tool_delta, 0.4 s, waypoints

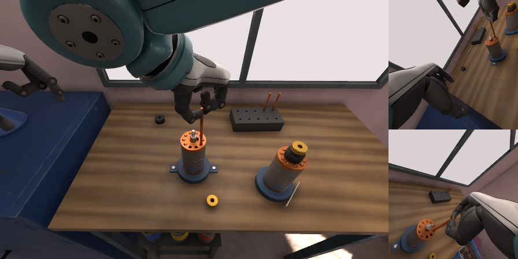R 19 208 232, 7 100 6, 82 -9 57, 0, tips 18 37 106, 19 53 108, 6 44 63. L -283 189 235, 0 100 0, -52 0 -86, 48, tips 15 -3 124, 15 -90 125, 6 -44 74. Base. Head 1 46. Camera 1267, 0 72 69, 100 0 0

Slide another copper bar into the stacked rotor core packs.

R500499533502500500500t501506498i501495497m500500500 L500500500500500500501t500501500i500500500m500500499 B500500500
